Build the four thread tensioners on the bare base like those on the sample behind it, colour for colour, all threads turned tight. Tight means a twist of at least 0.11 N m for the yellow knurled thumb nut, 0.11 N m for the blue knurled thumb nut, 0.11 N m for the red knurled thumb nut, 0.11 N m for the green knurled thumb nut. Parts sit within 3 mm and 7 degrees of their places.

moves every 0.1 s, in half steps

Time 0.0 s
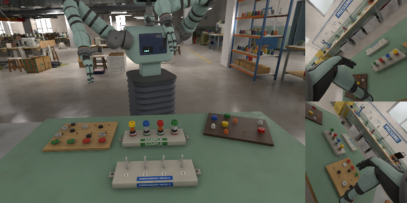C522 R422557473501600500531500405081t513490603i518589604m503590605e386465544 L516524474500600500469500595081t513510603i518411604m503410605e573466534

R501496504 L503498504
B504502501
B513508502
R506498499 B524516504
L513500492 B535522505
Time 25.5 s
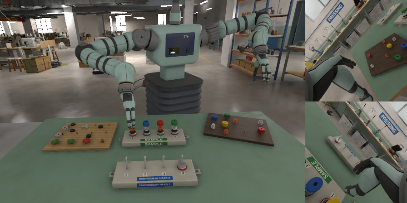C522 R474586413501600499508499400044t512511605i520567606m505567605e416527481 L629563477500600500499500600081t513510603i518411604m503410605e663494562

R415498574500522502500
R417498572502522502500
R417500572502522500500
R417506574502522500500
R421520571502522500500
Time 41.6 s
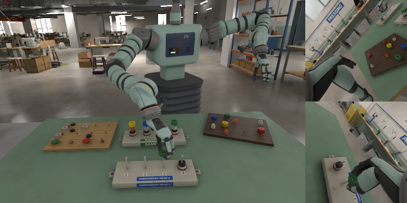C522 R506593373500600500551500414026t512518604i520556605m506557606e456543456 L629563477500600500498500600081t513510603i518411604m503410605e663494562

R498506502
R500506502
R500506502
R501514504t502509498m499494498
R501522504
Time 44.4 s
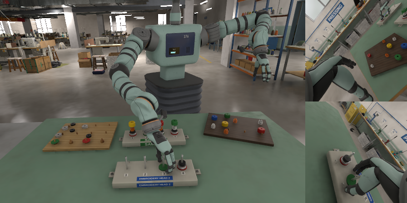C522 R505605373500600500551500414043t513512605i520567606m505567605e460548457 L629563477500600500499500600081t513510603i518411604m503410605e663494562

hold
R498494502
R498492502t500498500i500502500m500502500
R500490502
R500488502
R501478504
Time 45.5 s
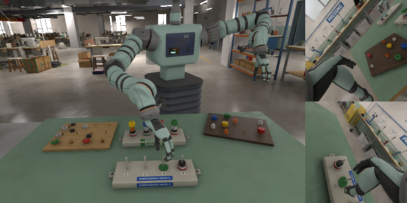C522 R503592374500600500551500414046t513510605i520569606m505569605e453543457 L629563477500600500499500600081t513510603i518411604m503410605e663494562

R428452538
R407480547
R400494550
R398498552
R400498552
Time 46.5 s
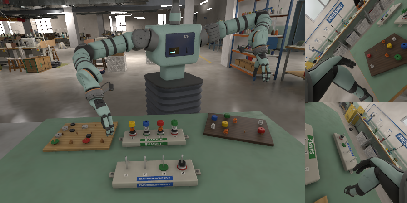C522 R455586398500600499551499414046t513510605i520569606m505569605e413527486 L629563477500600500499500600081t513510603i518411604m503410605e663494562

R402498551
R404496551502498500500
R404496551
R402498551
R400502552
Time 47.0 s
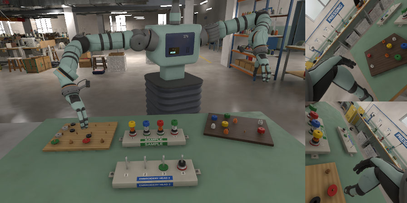C522 R428585412501600500551499414046t513510605i520569606m505569605e405518501 L629563477500600500499500600081t513510603i518411604m503410605e663494562

R402508551
R406520551
R408534549
R413548544
R423558540
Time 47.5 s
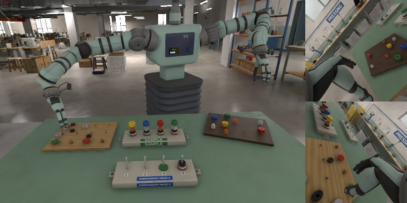C522 R399593426501600500551499414046t513510605i520569606m505569605e403528511 L629563477500600500499500600081t513510603i518411604m503410605e663494562

R444554532
R463540523
R481518513
hold
R502496502
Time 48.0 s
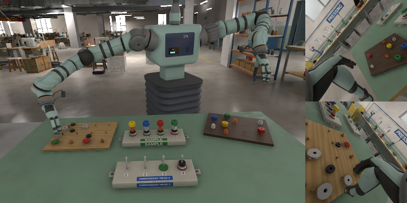C522 R389603431500600500551500414046t513510605i520569606m505569605e405536512 L629563477500600500498500600081t513510603i518411604m503410605e663494562

hold
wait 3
R502496502
hold
hold
R502506500t500503500i500497500m500497500
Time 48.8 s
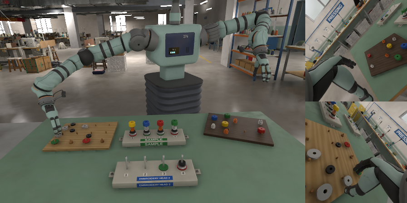C522 R389603431500600500551500414046t513510605i520569606m505569605e405536512 L629563477500600500499500600081t513510603i518411604m503410605e663494562

R502518498t500505500i500495500m500495500
R502520500m500495500
R502518500t500505500i500495500m500495500
R502510502t500505500i500494500m500495500
R501502504t500505500i500494500m500495500
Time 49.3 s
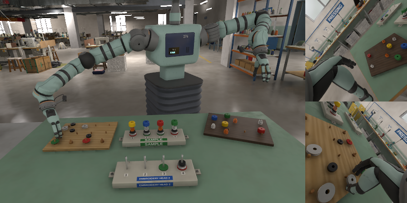C522 R390608430500600500551500414033t513516605i520562606m505562605e406540510 L629563477500600500499500600081t513510603i518411604m503410605e663494562

R501498504t500505500i500494500m500495500
Rt500505500i500493500m500495500
Rt500506500i500493500m500495500
Rt500502499i500497499m500499499
Rt500506498i499497499m500498499
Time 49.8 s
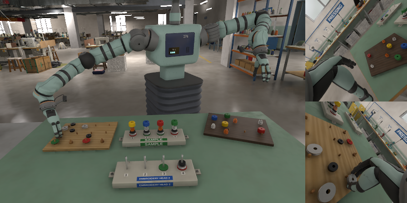C522 R390608430500600500551500414023t513520605i520554606m505556606e406541510 L629563477500600500498500600081t513510603i518411604m503410605e663494562

R500492502t501512497i499496498m500496498
R500486502t501514496i499494498m500495498
R500476502m500494498
R504462501i499493498e488470504
R523440491e485448506
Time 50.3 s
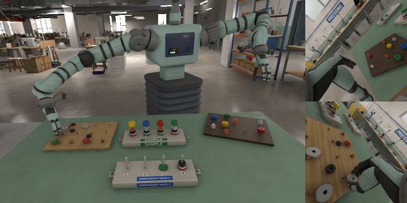C522 R390604430500600500551500414021t512522604i520555605m505556605e405537511 L629563477500600500498500600081t513510603i518411604m503410605e663494562

R546422480
R565424471
R578436465
R588454460
R593474457
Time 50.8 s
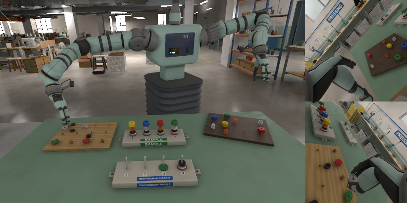C522 R405588423499600500551501414021t512522604i520555605m506556605e403521508 L629563477500600500498500600081t513510603i518411604m503410605e663495562

R595486455
R597492455
R597494455
R597496453
R597496453
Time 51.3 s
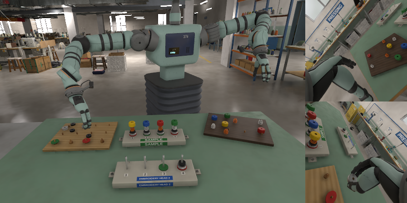C522 R434586408500600501551501414021t512522604i520555605m506556605e408519495 L629563477500600500498500600081t513510603i518411604m503410605e663494562

R597496455
R597494455t502512497
R597494455
R597496455
R597496455
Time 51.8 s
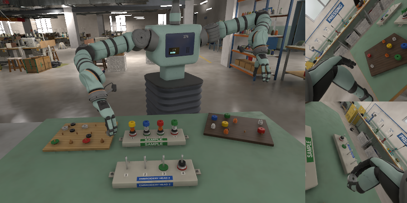C522 R461586395500600501552501414021t513522604i520555605m506556605e418530479 L629563477500600500498500600081t513510603i518411604m503410605e663494562

R597496455
R597496455
R597496455
R597496455498502500500
R595504455
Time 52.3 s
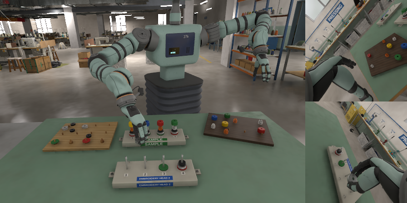C522 R488586381500600501551501414021t513522604i520555605m506556605e437538463 L629563477500600500498500600081t513510603i518411604m503410605e663494562

R589512458
R570516468
R550516479
R523510491
R504502499
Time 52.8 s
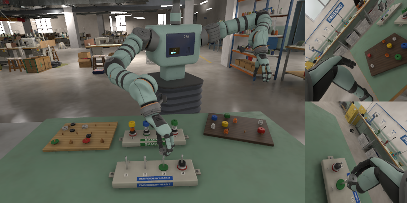C522 R505590373500600501551501414021t513522604i520555605m506556605e455541455 L629563477500600500499500600081t513510603i518411604m503410605e663494562

hold
hold
hold
hold
R498498502
R496498503
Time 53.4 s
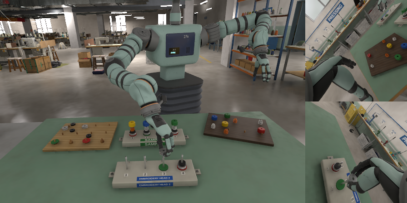C522 R505591373500600500551500414021t513522604i520555605m506556605e455542456 L629563477500600500498500600081t513510603i518411604m503410605e663494562

hold
R498496502
hold
hold
R500502502
R501508504
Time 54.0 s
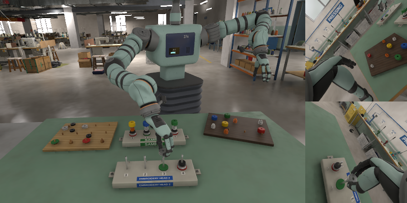C522 R505591373500600500551500414021t513522604i520555605m506556605e455542456 L629563477500600500498500600081t513510603i518411604m503410605e663494562

R499508504
R499506504
R498506502
R498508502
R500514502
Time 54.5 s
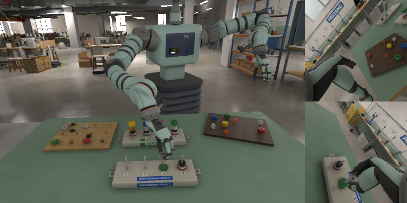C522 R505594373500600500551500414021t513522604i520555605m506556605e456543456 L629563477500600500499500600081t513510603i518411604m503410605e663494562

R500522502
R498530502
R498534502
R498530502
R501522504
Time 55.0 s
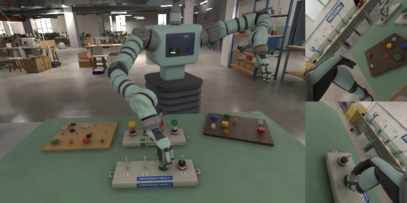C522 R505602373500600500551500414021t513522604i520555605m506556605e459547457 L629563477500600500499500600081t513510603i518411604m503410605e663494562

R501510504
hold
hold
R498496502
Rt501509498i499494498m500496498
Rt500503500i500498500m500498500
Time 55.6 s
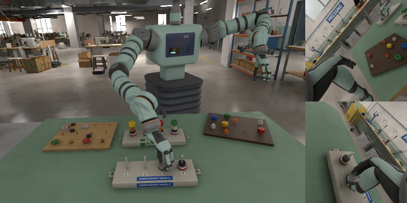C522 R505605373500600500551500414021t513522604i520555605m506556605e459548457 L629563477500600500498500600081t513510603i518411604m503410605e663494562

R500494502t500499500i500501500m500501500
R500490502t500499500i500502500
R498488502t500499500i500502500m500502500
R498480502t500498500i500503500m500503500
R498468502t500495500i500507500m500506500
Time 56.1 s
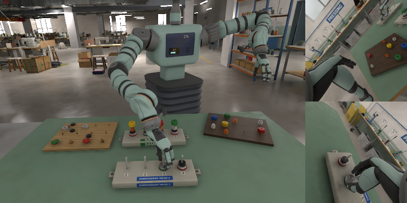C522 R505601373500600500551500414027t513519605i520558606m506559605e458547457 L629563477500600500499500600081t513510603i518411604m503410605e663494562

R498460502t500491500i500510500m500509500
R497452504500498500500t500493500
R482438515500494500500
R463430527500490500500
R439452542500488500500
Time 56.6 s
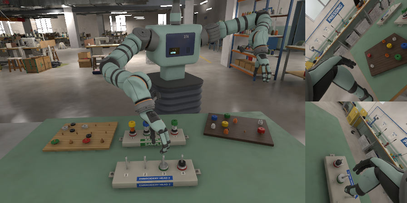C522 R500587377500600499555500417043t513511605i520567606m506568605e449541458 L629563477500600500499500600081t513510603i518411604m503410605e663494562

R421480555500488500500
R413494560502488500500
R411498562502488500500e420476553
R413498562502488500500
R413498560502488500500
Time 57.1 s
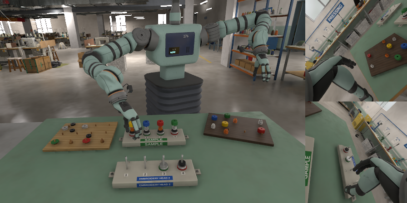C522 R476586393500600500564500423044t513511605i520567606m506568605e426535472 L629563477500600500498500600081t513510603i518411604m503410605e663494562

R413500560502486500500
R411498562500486500500
R411498562500488500500
R413498562502488500500
R413502560502488500500
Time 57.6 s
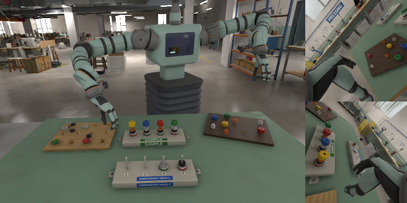C522 R452586409500600499573500432044t513511605i520567606m506568605e411525489 L629563477500600500499500600081t513510603i518411604m503410605e663494562

R413510560502488500500
R417524557502488500500
R421536555500488500500
R424548552500488500500
R432556547500488502500
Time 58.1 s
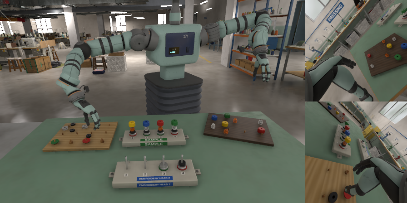C522 R431596424501600499580499440044t513511605i520567606m506568605e405527503 L629563477500600500499500600081t513510603i518411604m503410605e663494562

R450550537500490502500
R467536525502494500500
R484516514
R497502506
hold
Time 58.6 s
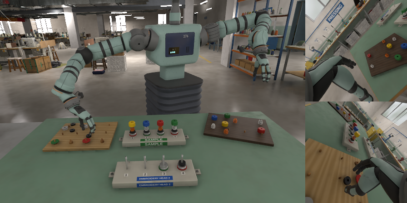C522 R424603428501600500583500444044t513511605i520567606m506568605e405533507 L629563477500600500498500600081t513510603i518411604m503410605e663494562

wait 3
R500496502
hold
hold
R502506502t500504500i500497500m500497500
R502518502t500506500i500495500m500495500
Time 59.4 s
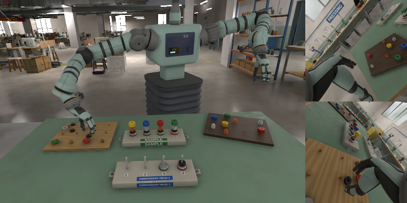C522 R424605428500600500583500444040t513513605i520566606m506566605e405534506 L629563477500600500498500600081t513510603i518411604m503410605e663494562

R502520502t500506500i500495500m500495500
R502518502t500505500i500494500m500495500
R502512502t500504500i500494500m500495500
R500502502t500504500i500494500m500495500
Rt500504500i500494500m500495500
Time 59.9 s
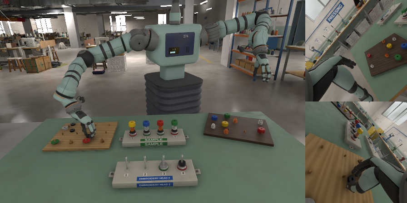C522 R425609428500600500583500444025t513520605i520557606m506558605e407538506 L629563477500600500499500600081t513510603i518411604m503410605e663494562

Rt500505500i500494500m500495500
Rt500505500i500494500m500495500
Rt500505500i499493500m500495500
Rt500499500i499499500m500495500
R500492502t500505498i499496498m500499499
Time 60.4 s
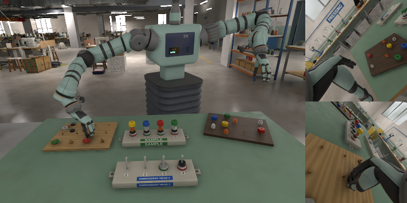C522 R425608428500600500583500444018t513522605i520552607m506553606e407538506 L629563477500600500498500600081t513510603i518411604m503410605e663494562

R500486502t501511497i499495498m500498498
R500478502t501516496i499493498m499496498
R504466501i499493498
R519444491500504500500m500495498
R537428477500510500500i499496499m500496499
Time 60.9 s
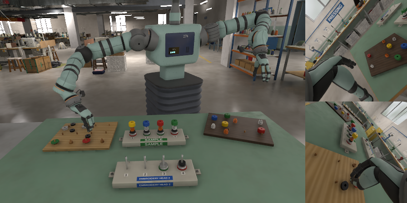C522 R427599426500600500581500442000t514536602i519545604m505548603e405532506 L629563477500600500498500600081t513510603i518411604m503410605e663494562

R554428467500512500500t500503499i499497499e500440470
R565434459498512500500t499496503i501499501m500499502
R572452452498512500500i501499501m500499502
R580470447500512500500t500498502i501498501m500498501
R582482447500512498500t500503500i500497500m500496500
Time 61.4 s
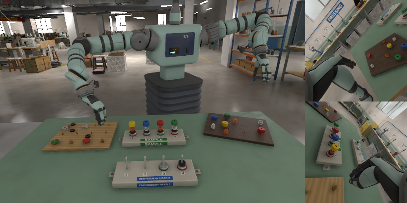C522 R447586413499600500574501433000t513533604i520544605m505545605e408521495 L629563477500600500498500600081t513510603i518411604m503410605e663494562

R584490447498512498500t500504500m500496500
R584496447498512500500t500502499m500499499
R583498445498512500500t501507498i499496499m500497499
R585498444498512500500t501512496i498493498m500495498
R586496446500512500500t501508497i498495498m500497498
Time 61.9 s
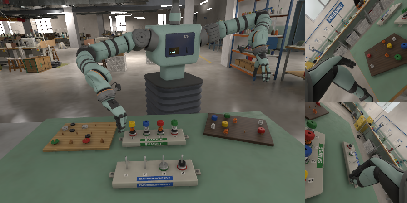C522 R470586397499600500566501425000t513537604i520541605m505542605e418530479 L629563477500600500498500600081t513510603i518411604m503410605e663494562

R586496446500512500500t500502499i499498499m500499499
R584498447498512500500t501502499
R584498447498512498500
R583500445498512498500
R584508447498512500500t501504499
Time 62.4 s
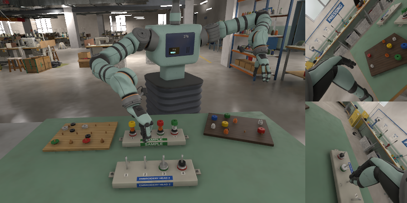C522 R493586381500600500557500418000t512535604i519540605m505542604e438537463 L629563477500600500498500600081t513510603i518411604m503410605e663494562

R578516451498512500500i501500500
R562520462498510500500
R541518474498506500500
R519512489i500501500
R504504501t500503499
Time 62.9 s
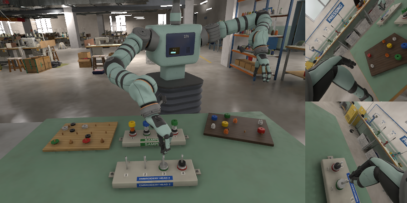C522 R505591373500600500552500414000t512535604i520540605m505542604e455541455 L629563477500600500499500600081t513510603i518411604m503410605e663494562

R499498504500500500500
hold
hold
hold
hold
R483482512500496500500t500501499i501505501m500501500
